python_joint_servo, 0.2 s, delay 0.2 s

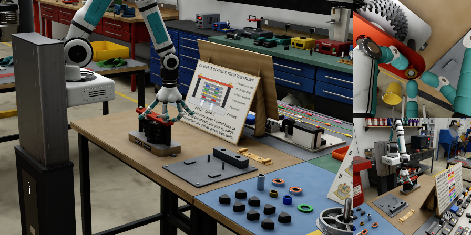R joints 23 23 135 0 22 86, 394 -139 136, 0 0 -100, -32 -95 0, 30, tips 0 -22 133, 111 -36 131, 14 18 133, -13 19 132, -111 -36 131. Torso joints 839. Base. Camera -803 -1834 817, 56 77 -31, 81 -59 2
arm.servo_j([0.398, 0.399, 2.356, 0.002, 0.388, 1.496])
arm.gripper.move(0.030)
arm.move_thumb(0.000, -0.022, 0.133)
arm.move_index(0.111, -0.036, 0.131)
arm.move_middle(0.014, 0.018, 0.133)
arm.move_ring(-0.013, 0.019, 0.132)
arm.move_little(-0.111, -0.036, 0.131)
torso.move(0.839)
base.move(0.000, 0.000, 0.000)

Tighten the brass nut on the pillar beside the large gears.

arm.servo_j([0.395, 0.397, 2.359, -0.009, 0.387, 0.684])
arm.move_thumb(0.000, -0.022, 0.132)
arm.move_index(0.114, -0.037, 0.128)
arm.move_middle(0.014, 0.018, 0.132)
arm.move_ring(-0.014, 0.019, 0.132)
arm.move_little(-0.113, -0.037, 0.129)
